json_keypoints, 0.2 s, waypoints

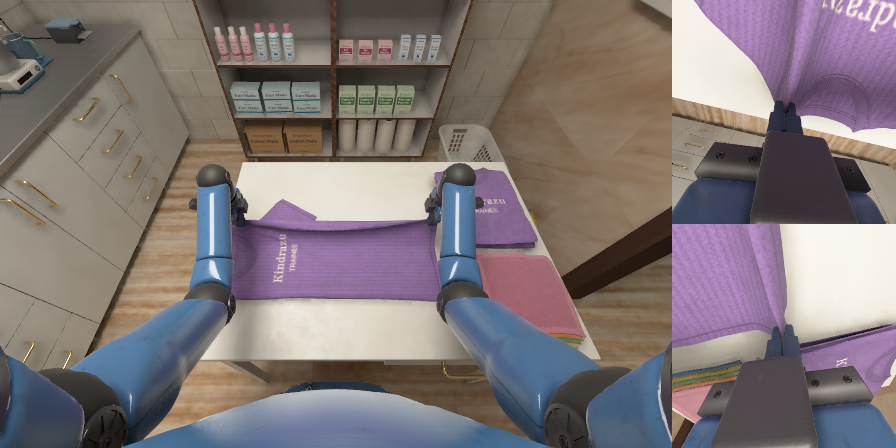R 628 -310 887, 12 -1 -99, 99 0 12, 5. L 626 304 886, 12 0 -99, -99 0 -12, 5. Base. Head 0 55. Camera 103 0 1621, 57 0 -82, 0 -100 0
{"right": {"points": [613.4, -309.2, 1006.0, 615.5, -310.0, 885.4, 640.0, -309.9, 888.4]}, "left": {"points": [611.9, 304.1, 1005.5, 614.0, 304.4, 884.9, 638.5, 304.5, 887.8]}, "base": [0.0, 0.0, 0.000], "head": [-0.002, 0.960]}

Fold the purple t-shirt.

{"right": {"points": [594.0, -309.1, 1023.8, 600.5, -309.9, 903.3, 626.4, -309.8, 907.6]}, "left": {"points": [593.5, 304.1, 1023.3, 601.4, 304.4, 903.0, 624.6, 304.5, 906.8]}, "base": [-0.1, 0.0, 0.000]}
